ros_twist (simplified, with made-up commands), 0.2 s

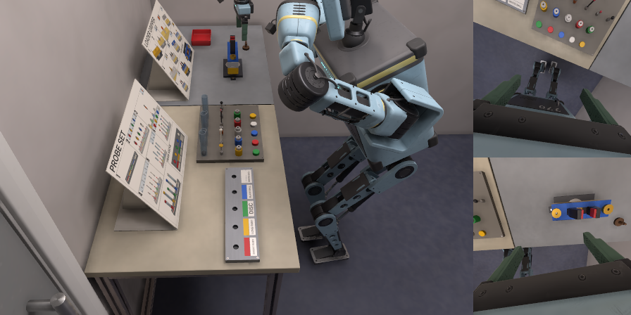R 380 -441 218, 0 0 -100, 0 -100 0, 110. L 299 -19 305, 0 0 -100, 0 -100 0, 110. Base. Camera 663 999 935, -13 -70 -70, -98 18 0

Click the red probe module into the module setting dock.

right_twist: {linear: {x: 0.000, y: 0.000, z: 0.000}, angular: {x: 0.00, y: 0.00, z: 0.00}}
right_gripper: {position: 0.110}
left_twist: {linear: {x: 0.000, y: 0.000, z: 0.000}, angular: {x: 0.00, y: 0.00, z: 0.00}}
left_gripper: {position: 0.110}
cmd_vel: {linear: {x: -0.047, y: -0.159}, angular: {z: -0.19}}
